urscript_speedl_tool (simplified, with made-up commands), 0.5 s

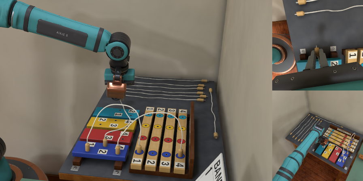R -62 578 1142, 0 99 16, 100 0 -3, 13. Base. Camera 642, 0 43 90, 100 0 0

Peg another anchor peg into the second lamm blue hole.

speedl(in_tool([-0.123, 0.057, -0.135, 0.00, -0.48, 0.08]), a=5)
rq_move(255)
set_base([0.000, 0.000, 0.000])
